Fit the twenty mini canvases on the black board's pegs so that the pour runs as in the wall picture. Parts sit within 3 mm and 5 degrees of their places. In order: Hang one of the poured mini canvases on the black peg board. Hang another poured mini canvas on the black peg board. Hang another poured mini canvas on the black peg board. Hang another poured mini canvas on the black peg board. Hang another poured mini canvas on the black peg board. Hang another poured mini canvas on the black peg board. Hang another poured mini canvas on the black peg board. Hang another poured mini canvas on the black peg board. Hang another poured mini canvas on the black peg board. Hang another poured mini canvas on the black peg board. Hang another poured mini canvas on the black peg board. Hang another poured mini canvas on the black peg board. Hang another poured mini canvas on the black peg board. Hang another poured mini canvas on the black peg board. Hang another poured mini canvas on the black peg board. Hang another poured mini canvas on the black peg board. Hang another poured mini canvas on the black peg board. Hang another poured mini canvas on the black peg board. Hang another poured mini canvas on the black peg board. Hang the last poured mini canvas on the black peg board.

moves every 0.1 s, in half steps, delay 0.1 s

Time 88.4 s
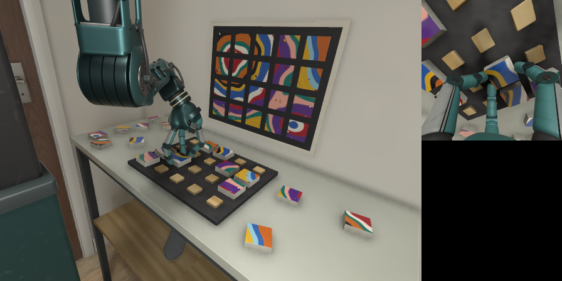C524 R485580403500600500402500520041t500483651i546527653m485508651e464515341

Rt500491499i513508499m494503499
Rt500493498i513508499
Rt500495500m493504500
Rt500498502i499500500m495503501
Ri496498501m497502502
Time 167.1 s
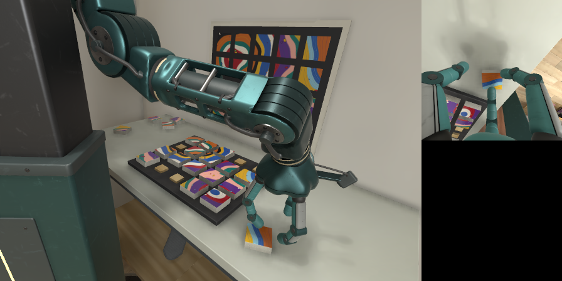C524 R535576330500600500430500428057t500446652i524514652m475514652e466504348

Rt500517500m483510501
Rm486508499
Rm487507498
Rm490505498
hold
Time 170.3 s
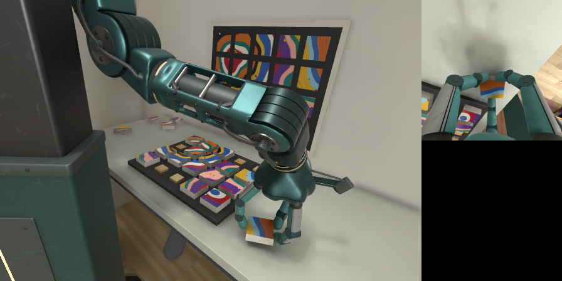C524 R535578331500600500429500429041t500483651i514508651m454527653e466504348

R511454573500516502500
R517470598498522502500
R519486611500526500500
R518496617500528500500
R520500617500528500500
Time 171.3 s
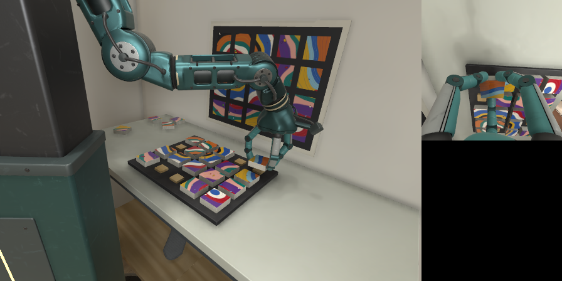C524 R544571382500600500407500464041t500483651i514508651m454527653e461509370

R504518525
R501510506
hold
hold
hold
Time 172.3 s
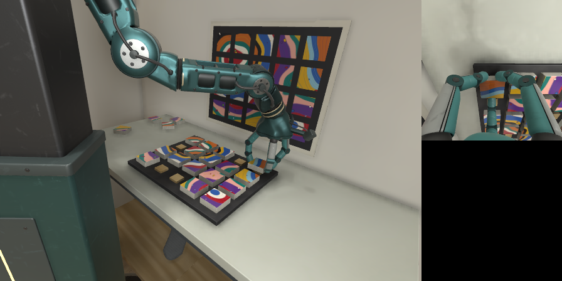C524 R545578387500600500405500468041t500483651i514508651m454527653e464508373

R498512500
hold
R500502500
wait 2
Rt500490500i506503499m490506500
Rt500492499m487508499
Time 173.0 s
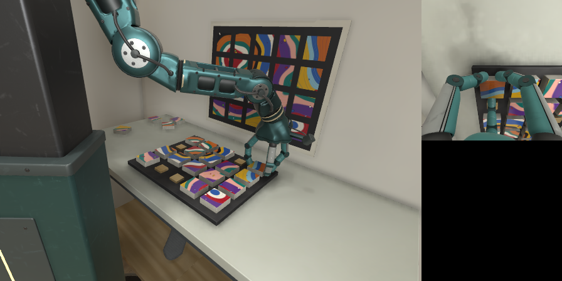C524 R545580387500600500405500468041t500484651i514508651m454527653e464507373

Rt500493498m486508499
Rt500495500i507504500m492505499
Rt500498502i506503502m501500500
Rt500498503i504502502m504498500
Rm505497500
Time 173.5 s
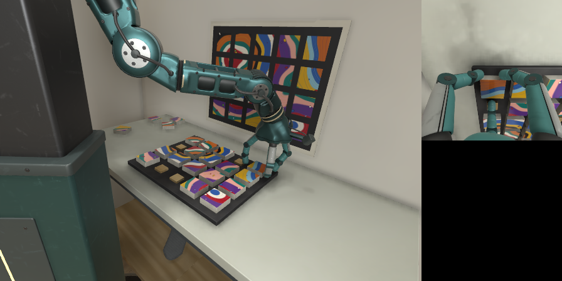C524 R545580387500600500405500468064t500474650i522513650m440534652e464507373

Ri500500501
hold
hold
hold
R500488500
R498476502500498500500
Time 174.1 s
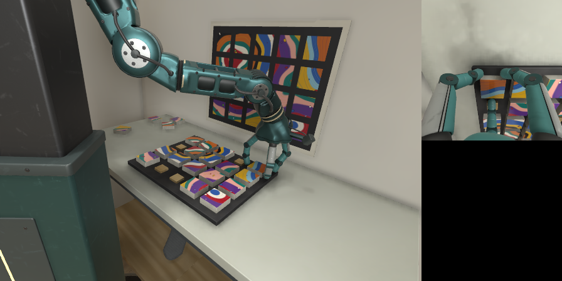C524 R545580387500600500405500468062t500473652i524514652m445532652e464507373

R491466506500494500500
R477462514500490500500
R448464531500476500500
R420474551500462502500
R399486563500454502500
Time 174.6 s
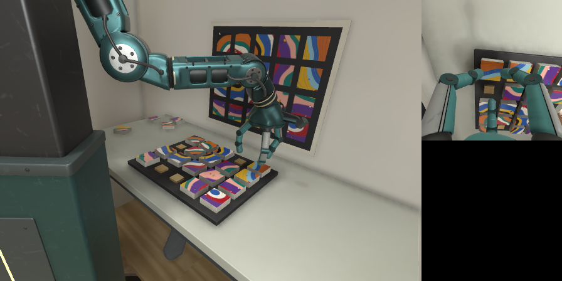C524 R537571392500600500410500456062t500473652i524514652m445532652e458510373

R392494568502450500500
R390500568502448500500
R390502568500448502500
R390502568500448502500
R390500570502448502500
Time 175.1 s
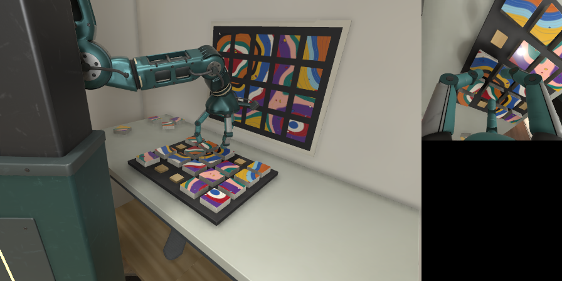C524 R509570410501600499440500420062t500473652i524514652m445532652e438514372

R390500568502448502500
R390500568502448502500
R390502568502450502500
R390502568502450502500
R391502566502448502500
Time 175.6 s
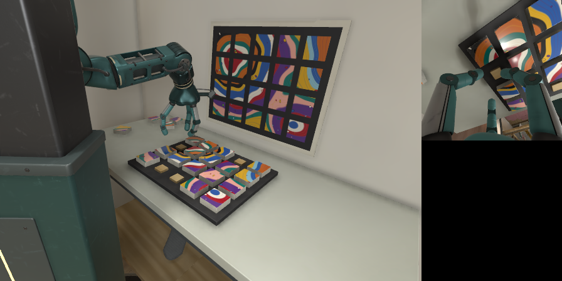C524 R480570429501600499483500401062t500473652i524514652m445532652e428515368

R389500568502448502500
R389500568502448502500
R390500568502450502500
R389502568500450502500
R389502568500448502500
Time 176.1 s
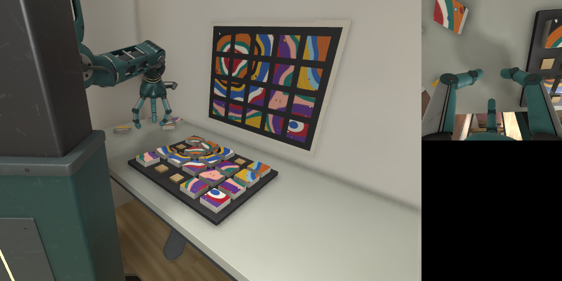C524 R450570446501600500530499405062t500473652i524514652m445532652e429515368

R389502568502448502500
R391504566502450502500
R404514558502456502500
R420524549500464502500
R452528530500478502500
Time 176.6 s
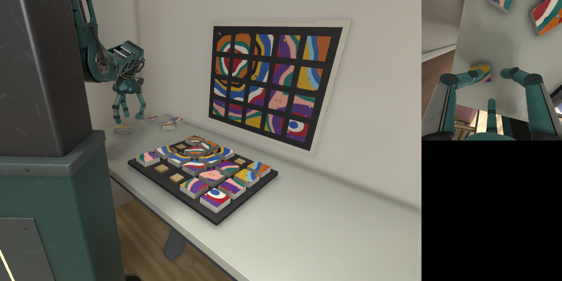C524 R423572462501600500569499427062t500473652i524514652m445532652e430514382

R479522515502490502500
R495512503
R500504500
hold
hold
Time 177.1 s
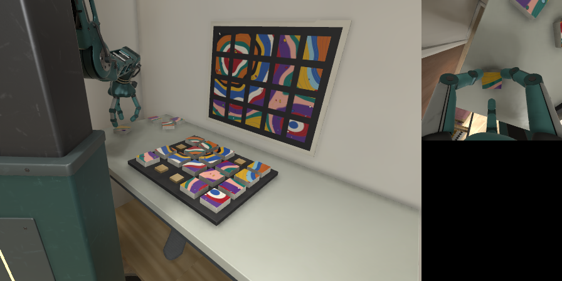C524 R418576465500600500574500432062t500473652i524514652m445532652e430513387

R500510502
R500520500
R500526500
R500526500500498500500
R500522500
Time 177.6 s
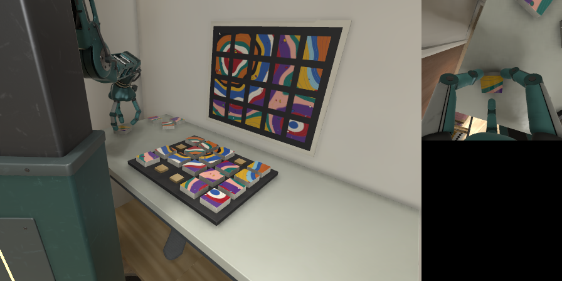C524 R418580465500600500574500432062t500473652i524514652m445532652e430513388

R500518500
R500512500
hold
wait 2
Rt500507500i493496500m513492500
hold
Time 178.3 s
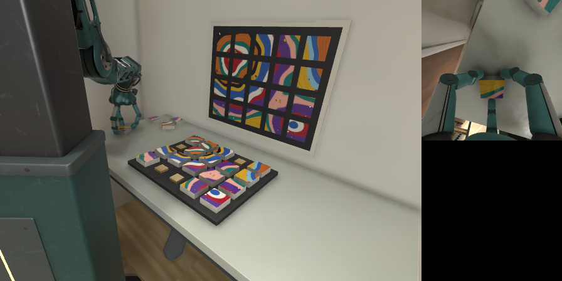C524 R418583465500600500574500433062t500473652i524514652m445532652e430513389

Rm513492500
Rt500503500m512493500
Rt500504500i496498500m513492499
Rt500505500i494497500
Rt500506499i493496499
Rt500507497i491495497
Rt500507496i491495495
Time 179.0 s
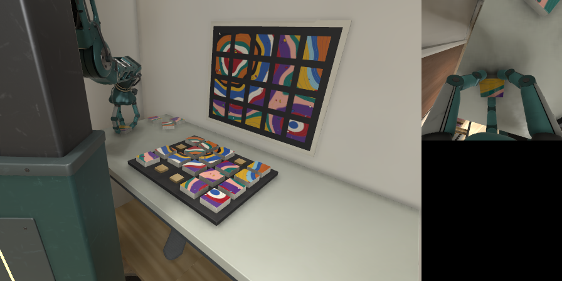C524 R418583465500600500574500433045t500480654i518510654m455526653e430513389

Rt500507495i493496496
hold
hold
R500488500
R500476500
